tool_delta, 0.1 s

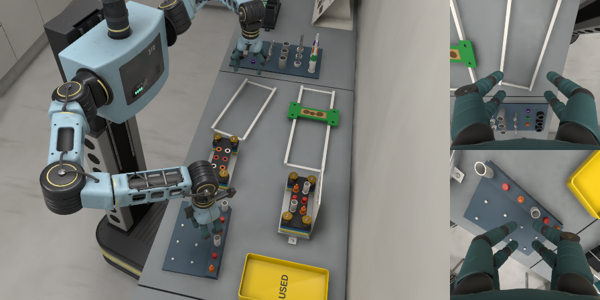R -49 1011 604, 0 100 1, 48 1 -88, 23, tips 18 -19 131, 19 19 131, -19 19 131, -19 -20 131. L 90 944 1228, 0 100 0, -97 0 22, 67, tips 19 41 131, 19 -41 131, -19 -41 131, -19 41 131. Base. Camera 1115, 0 75 66, 100 -1 0

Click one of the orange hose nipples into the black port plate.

R468554504499500503501t500500500i500500500m500500500r500500500 L500500500500500500501t500500500i500499500r500501500 B500500500
